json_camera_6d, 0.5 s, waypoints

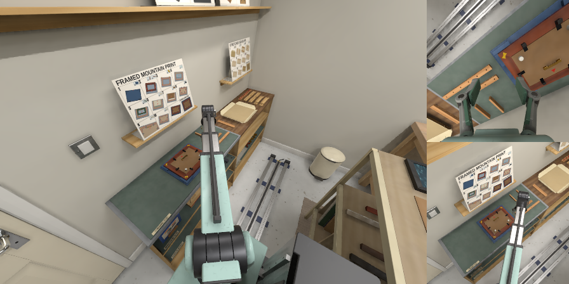R -35 -16 1043, -1 74 68, -92 26 -29, 70. Base. Head -56 42. Camera 841, 0 -74 -67
{"arm": {"position": [-0.035, -0.016, 1.043], "rotation": [0.393, 0.623, -0.676, -0.919, 0.261, -0.294], "gripper": 0.070}, "base": [0.000, 0.000, 0.000], "head": [-0.985, 0.734]}

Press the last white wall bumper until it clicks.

{"arm": {"position": [-0.033, -0.018, 1.041], "rotation": [0.395, 0.616, -0.681, -0.919, 0.266, -0.292], "gripper": 0.070}, "base": [0.000, 0.000, 0.000], "head": [-0.985, 0.735]}
